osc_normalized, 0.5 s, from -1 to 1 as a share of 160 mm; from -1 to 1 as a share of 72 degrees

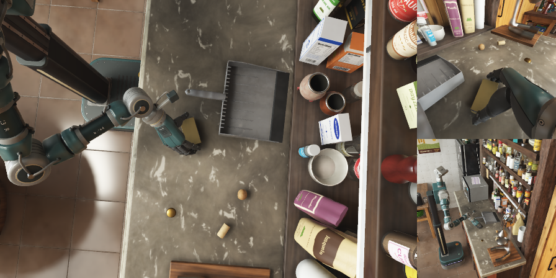R 458 -259 29, 50 20 -84, 36 -93 -1, 96, tips 15 -12 123, 21 106 124, 4 106 125, -13 107 121, -28 104 102. Camera 513 -368 1048, 0 9 -100, 100 8 1

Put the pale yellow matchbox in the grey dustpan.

[0.000, 0.000, 0.000, 0.000, 0.000, 0.000, -0.74, 0.000, 0.064, 0.008, 0.000, -0.086, 0.008, 0.000, -0.057, 0.000, 0.000, -0.064, 0.001, -0.002, -0.068, 0.030]
